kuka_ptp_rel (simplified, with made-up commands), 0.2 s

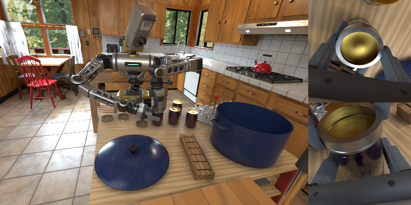R joints 73 20 -103 92 7 7 -116, 437 150 58, 14 96 -26, 99 -14 0, 67. L joints 102 35 -100 101 -83 91 167, 437 149 111, -2 11 -99, 98 21 0, 70. Torso joints 398. Base. Camera 1197 34 482, -91 11 -41, 10 99 5

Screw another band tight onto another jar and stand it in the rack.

R: GRIP(53.7)
L: PTP_REL {A1 -1.33, A2 3.25, A3 1.04, A4 1.96, A5 -0.49, A6 -3.68, A7 -0.99}
L: GRIP(57.6)
